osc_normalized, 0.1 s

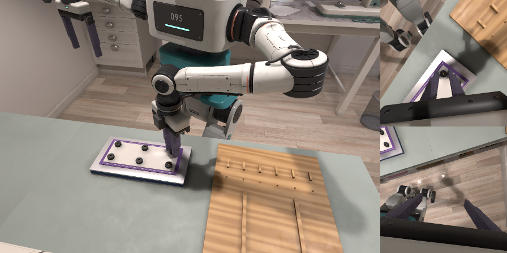R 299 -329 230, 0 0 -100, 0 -100 0, 128. L 400 158 46, 0 0 -100, 33 94 0, 29. Base. Camera 766 479 587, -61 -42 -67, -57 82 0

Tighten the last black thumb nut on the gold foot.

[0.000, 0.000, 0.000, 0.000, 0.000, 0.000, -1.00, 0.000, 0.000, 0.000, 0.001, -0.001, 0.331, 0.55, 0.000, 0.000, 0.000]
